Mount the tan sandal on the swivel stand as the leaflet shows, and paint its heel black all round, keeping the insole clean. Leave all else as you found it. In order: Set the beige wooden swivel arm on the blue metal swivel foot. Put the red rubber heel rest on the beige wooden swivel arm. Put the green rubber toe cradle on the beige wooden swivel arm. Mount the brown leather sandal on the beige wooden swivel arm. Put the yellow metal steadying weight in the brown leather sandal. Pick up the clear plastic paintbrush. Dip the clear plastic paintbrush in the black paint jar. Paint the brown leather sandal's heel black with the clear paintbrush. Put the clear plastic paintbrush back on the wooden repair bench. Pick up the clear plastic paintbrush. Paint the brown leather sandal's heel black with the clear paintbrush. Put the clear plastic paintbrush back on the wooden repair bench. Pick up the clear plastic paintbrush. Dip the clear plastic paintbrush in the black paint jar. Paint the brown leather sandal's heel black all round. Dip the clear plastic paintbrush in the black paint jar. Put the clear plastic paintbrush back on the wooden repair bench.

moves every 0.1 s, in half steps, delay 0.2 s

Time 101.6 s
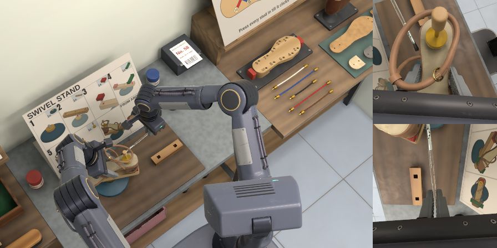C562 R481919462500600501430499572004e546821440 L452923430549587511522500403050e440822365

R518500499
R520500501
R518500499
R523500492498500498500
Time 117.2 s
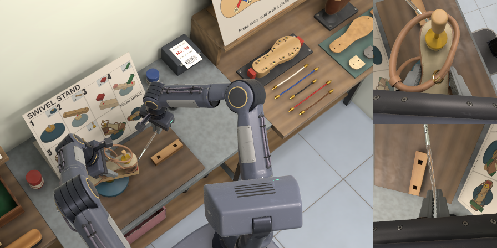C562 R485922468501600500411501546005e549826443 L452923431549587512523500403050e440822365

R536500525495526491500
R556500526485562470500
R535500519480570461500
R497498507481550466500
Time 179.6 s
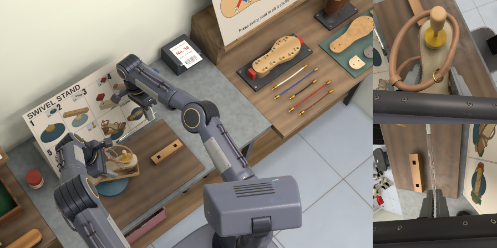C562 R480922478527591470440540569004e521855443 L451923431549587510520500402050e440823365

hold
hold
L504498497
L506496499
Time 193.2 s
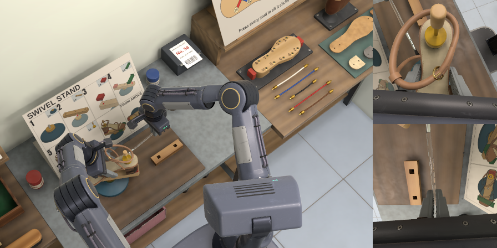C562 R485927466501600500432500574004e547826443 L451923430549587510519500402051e440823365

R516500498
R518502499
R518502499
R520502497
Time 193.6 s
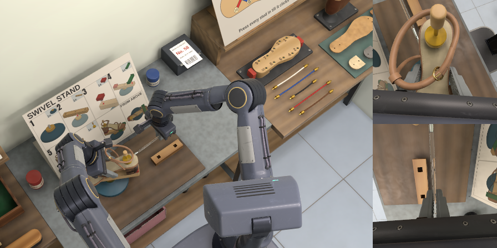C562 R490927463500600501434499575005e551823442 L452923430549586509519500402051e440823365

R526500486498506498500
R540500470498520498500
R552500440498542498500
R556500417500560498500
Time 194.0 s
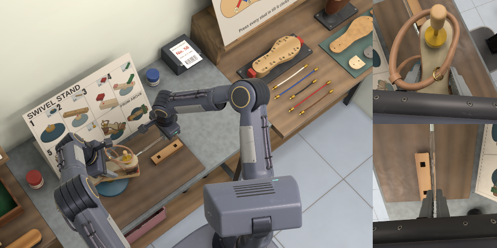C562 R494928463500600501436499577005e553821442 L452923430549587509518500402051e440823365

R520496469500530498500
R473492553498480498500
R472494553496466499500
R500498500
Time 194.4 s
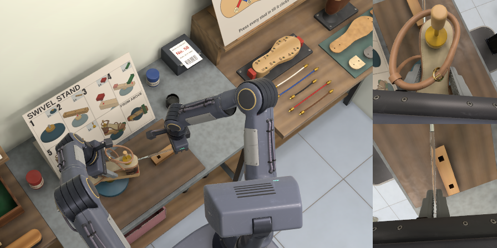C562 R503928453500600502463498593004e556814436 L452923430549587510519500402051e440823365

R520496457502508502500
R527498449502524500500e510478484
R528500441500534500500
R529500435498540500500
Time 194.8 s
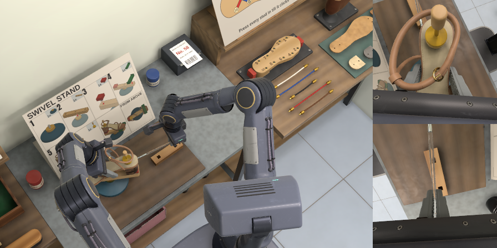C562 R501927456500600501454499589004e556816438 L452923430549587509519500402051e440823366

R523500424498544498500
R516500419498548498500
R509500412498552500500
R502500409498554500500
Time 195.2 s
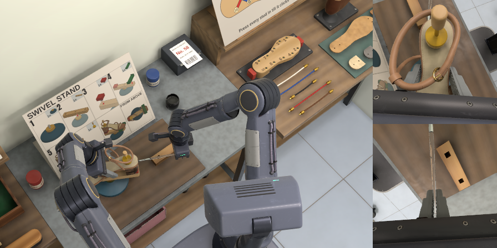C562 R505927446500600501479499598004e556809433 L452923430549587509518500402051e440823366

R490500406498554500500
R481500402498558500500
R467500404498560500500
R456500408498560500500
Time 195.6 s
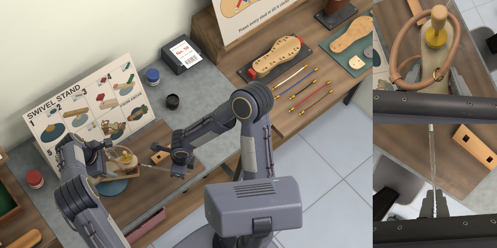C562 R506928426500600501525499597005e549803425 L451923430549587509518500402051e440823366

R442500412500564500500
R431502415500566502500
R467500442498540502500
R521498477498504502500
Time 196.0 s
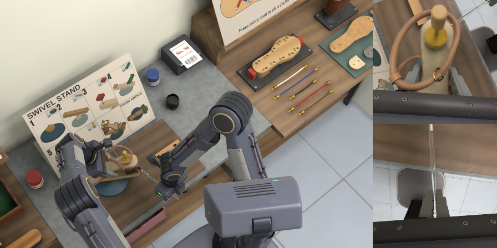C562 R498928407501600500568499574005e534800413 L451923430549587510519500402051e440823365

R536498501498468502500
R517498508500444500500
R495496533500432500500
R488496569500434500500
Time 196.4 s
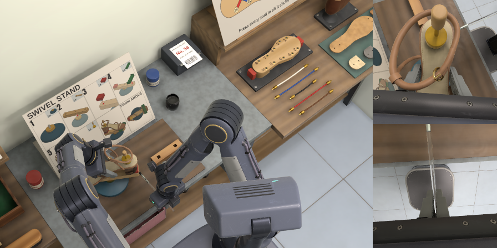C562 R497928400500600500573500568004e531799408 L451923430549587510519500402050e440823365

R500496579500454500500
R516498564
R518498536 L502500498
R513498518
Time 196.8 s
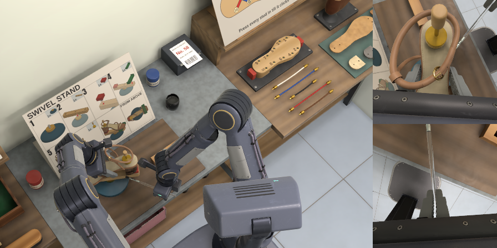C562 R496927412500600499538501593004e538802419 L451923431549586510519500402050e440823365

R511500504
R512500502
R512500502
R515500504
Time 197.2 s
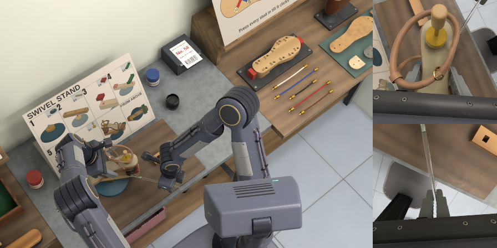C562 R499927416500600499534501594005e541803421 L451923431549586511520501402050e440823365

R515500504
R517500506502504500500e509500505
R520500523502492500500
R523500547502474500500
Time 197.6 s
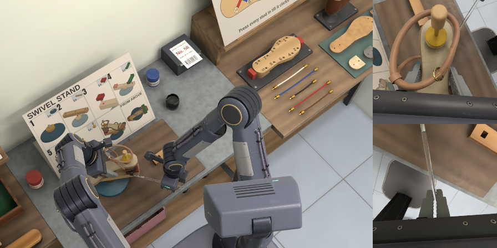C562 R501928417500600499534501594005e543802421 L451923431549586511520501402050e440823365

R523502573502454500500
R517502588502444500500
R508496525502476500500
R498492436502524500500
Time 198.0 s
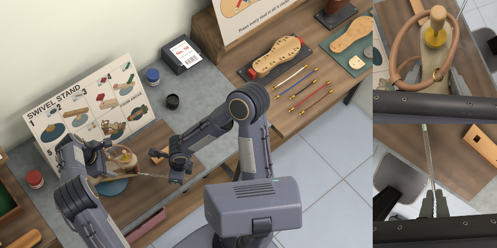C562 R506928426500600500513500599005e549804426 L451923431549587511520501402050e440823365

R492490434502532502500
R498494498
R505500546498492500500
R508502553500478500500
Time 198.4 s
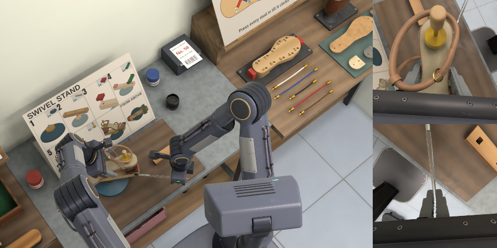C562 R506927423501600501513499599004e549803424 L451923430549587510520501402050e440823365

R505500560502468500500
R500500567502460500500
R493500574500456500500
R486500579500452502500
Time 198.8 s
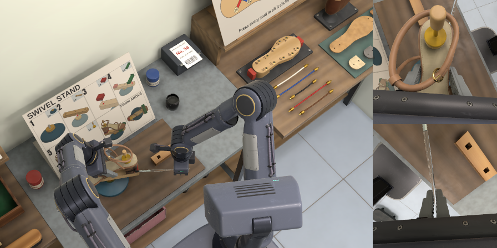C562 R507927433501600500497500600005e554806429 L451923431549587511520500402050e440823365

R478500582502448502500
R468500584502446502500
R456500581502444502500
R445500579502442502500
